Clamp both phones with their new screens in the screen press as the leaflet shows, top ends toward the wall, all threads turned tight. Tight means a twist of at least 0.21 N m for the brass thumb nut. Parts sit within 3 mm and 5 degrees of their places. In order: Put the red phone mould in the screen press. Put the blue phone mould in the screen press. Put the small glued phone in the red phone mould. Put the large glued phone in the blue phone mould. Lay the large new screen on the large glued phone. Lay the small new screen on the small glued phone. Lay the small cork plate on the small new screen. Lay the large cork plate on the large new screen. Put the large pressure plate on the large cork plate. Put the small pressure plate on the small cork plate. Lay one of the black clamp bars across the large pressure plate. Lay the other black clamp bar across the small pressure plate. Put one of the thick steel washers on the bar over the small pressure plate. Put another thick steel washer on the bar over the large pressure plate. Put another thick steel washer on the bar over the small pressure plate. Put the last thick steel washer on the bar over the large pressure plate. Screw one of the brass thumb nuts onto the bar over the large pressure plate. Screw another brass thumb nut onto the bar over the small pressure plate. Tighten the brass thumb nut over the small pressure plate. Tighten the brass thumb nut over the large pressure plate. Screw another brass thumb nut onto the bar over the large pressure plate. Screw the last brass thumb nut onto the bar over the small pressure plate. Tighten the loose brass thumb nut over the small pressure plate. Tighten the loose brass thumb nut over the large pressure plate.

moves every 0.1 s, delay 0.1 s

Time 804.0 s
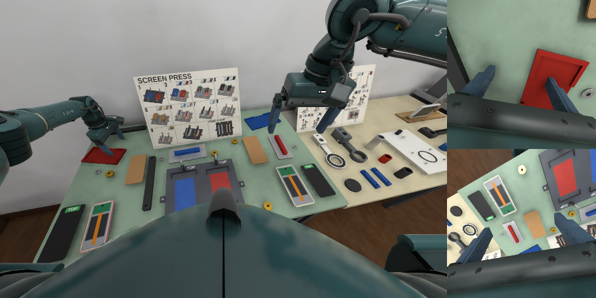C550 R541564318500600501400500501110e609520287 L374631364500600500492500400089e391551295 E500550

hold
L500498500
L500492500
L502485500
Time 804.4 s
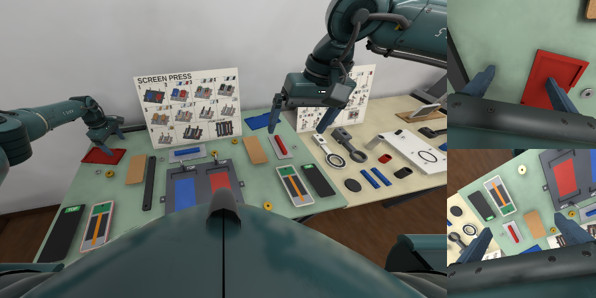C550 R541564318500600501400500501110e609520287 L374631364500600500492500400089e391551295 E500550

L505482499
L506486499e494484496
L505492499e496491498
Le498497498
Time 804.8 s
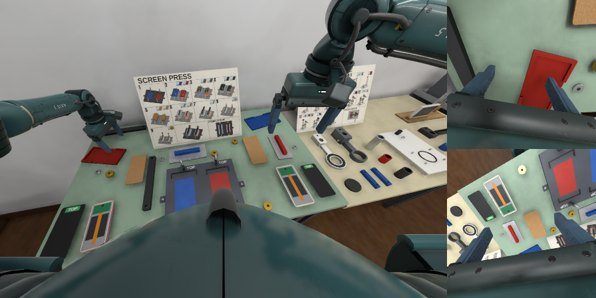C550 R541564318500600501400500501110e609520287 L376624363500600500492500400089e388545293 E500550

hold
hold
hold
L498499494
L495498486
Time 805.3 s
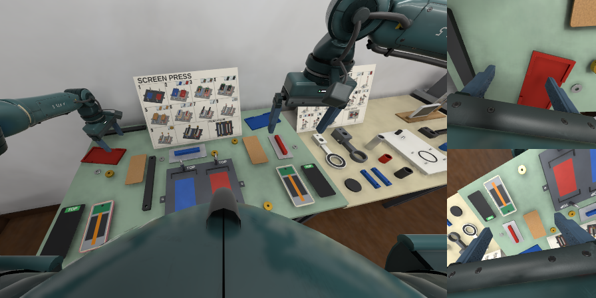C550 R541564318499600501400499501110e609520287 L376624363500600500492500400089e387544293 E500550

L490497477
L489497471500501500500
L491500475
L494503484
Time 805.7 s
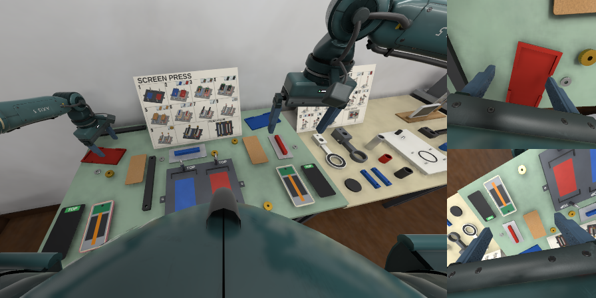C550 R541564318499600501400499501110e609520287 L372623353500600501491501400089e377540282 E500550

L497503492
hold
hold
L498505501
